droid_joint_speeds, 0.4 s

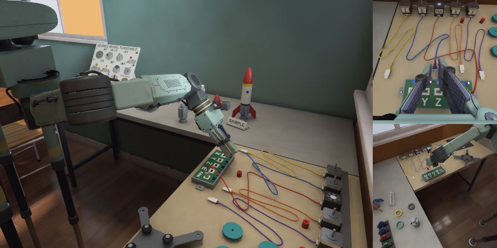R joints 41 109 -93 114 -116 83 97, 806 72 96, 62 -23 -75, -33 -94 1, 14. Torso joints 603. Base. Camera 766 -619 502, -14 89 -43, 99 16 1

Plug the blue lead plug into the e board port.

[0.03, 0.01, -0.22, 0.54, -0.78, 0.34, 0.60, 1.00, 0.000, 0.000, 0.000, 0.000]
